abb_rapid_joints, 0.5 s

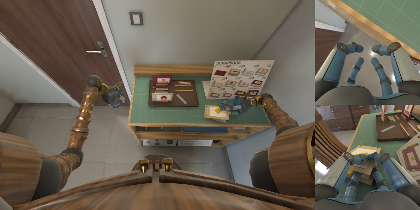R joints 74 54 -92 44 125 -105 17, 517 -494 47, -7 95 -31, 63 -20 -75, 5, tips 0 -13 178, 12 -1 178, -1 12 178, -13 1 178. L joints 74 26 -78 107 39 -99 90, 612 280 34, 14 -25 -96, -29 -94 20, 40, tips 0 30 179, 30 0 179, 0 -29 179, -30 0 179. Torso joints 442. Base. Camera 102 -4 849, 50 -1 -87, -3 -100 0
T_ROB_R: MoveAbsJ [74.3,54.1,-91.8,43.7,124.8,-105.3,17.1], vmax, fine, tool0;
T_ROB_R: g_MoveTo 5.4;
T_ROB_R: Set_thumb [0.0,-12.6,177.6];
T_ROB_R: Set_index [11.9,-0.9,178.2];
T_ROB_R: Set_middle [-1.3,12.4,178.2];
T_ROB_R: Set_ring [-13.0,0.8,178.1];
T_ROB_L: MoveAbsJ [73.6,25.5,-77.9,106.6,39.0,-98.6,89.8], vmax, fine, tool0;
T_ROB_L: g_MoveTo 39.8;
T_ROB_L: Set_thumb [0.0,29.9,179.0];
T_ROB_L: Set_index [29.5,0.0,178.9];
T_ROB_L: Set_middle [0.0,-29.5,178.9];
T_ROB_L: Set_ring [-29.5,0.0,178.7];
Set_torso [441.8];
Set_base [0.0,0.0,0.0];

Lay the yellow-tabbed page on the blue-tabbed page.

T_ROB_R: MoveAbsJ [74.4,54.2,-91.8,43.8,124.8,-105.3,17.3], vmax, fine, tool0;
T_ROB_R: g_MoveTo 23.1;
T_ROB_R: Set_thumb [0.0,-22.7,177.9];
T_ROB_R: Set_index [22.6,-0.1,178.3];
T_ROB_R: Set_middle [-0.5,22.6,178.5];
T_ROB_R: Set_ring [-22.2,-0.2,178.4];
T_ROB_L: g_MoveTo 40.5;
T_ROB_L: Set_index [29.9,0.0,179.1];
T_ROB_L: Set_middle [0.0,-29.9,179.1];
T_ROB_L: Set_ring [-30.1,0.0,179.0];
